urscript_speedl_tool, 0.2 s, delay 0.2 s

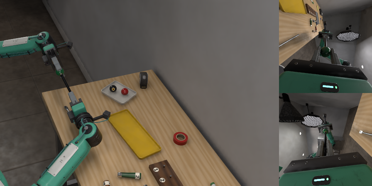R -178 1068 1236, -44 -8 90, 19 96 18, 9. L -243 1054 1375, 44 9 -89, -23 -95 -21, 34. Camera 1265, 5 64 77, 100 -8 0

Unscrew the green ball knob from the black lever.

speedl(in_tool([0.000, 0.000, 0.000, 0.00, 0.02, -2.06]), a=5) # right
rq_move(255) # right
speedl(in_tool([-0.001, 0.002, -0.001, -0.02, 0.02, -2.07]), a=5) # left
rq_move(255) # left
